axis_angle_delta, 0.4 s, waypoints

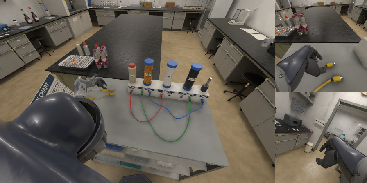R 198 -540 262, -11 -54 -84, -56 -66 50, 15, tips 15 26 124, 15 69 126, 7 43 74, -10 40 66, -22 39 59. L 447 693 54, 41 -36 -84, -66 -75 0, 16, tips 15 -25 124, 15 -69 125, 6 -43 74, -10 -40 66, -21 -39 59. Base. Head 39 46. Camera 95 52 693, 54 44 -72, 63 -78 0

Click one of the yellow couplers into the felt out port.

right position: 0.0 0.0 0.0; gripper: 1.6; thumb: 0.0 0.0 0.1; index: 0.0 0.0 0.0; middle: 0.0 0.0 0.0; ring: 0.0 0.0 0.0; little: 0.0 0.0 0.0
left position: 0.1 -0.2 -0.1; gripper: 1.6; thumb: 0.0 0.0 -0.1; index: 0.0 0.0 0.0; middle: 0.0 0.0 0.0; ring: 0.0 0.0 0.0; little: 0.0 -0.1 -0.1
base: 0.0 0.0 0.0
